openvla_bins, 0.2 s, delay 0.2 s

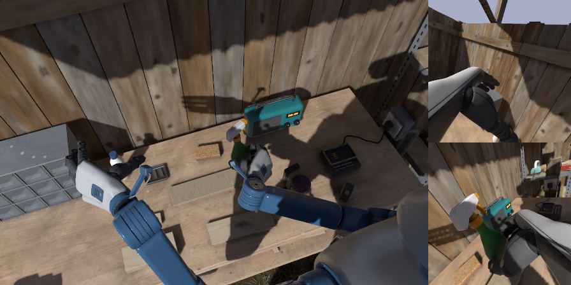R 109 54 1388, -43 -13 89, 80 -52 31, 73, tips 20 19 176, 29 113 178, 5 115 178, -18 110 173, -39 111 155. L -283 31 958, -1 -41 91, 97 21 10, 136, tips 21 15 175, 30 -148 177, 6 -149 178, -18 -150 173, -40 -147 146. Camera 2219, -5 -56 -83

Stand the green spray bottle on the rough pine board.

124 138 138 144 129 146 109 128 128 128 128 128 128 128 128 128 128 128 128 128 128 128 128 128 128 128 128 128 255 128 128 128 128 128 128 128 128 128 128 128 128 128 128 128
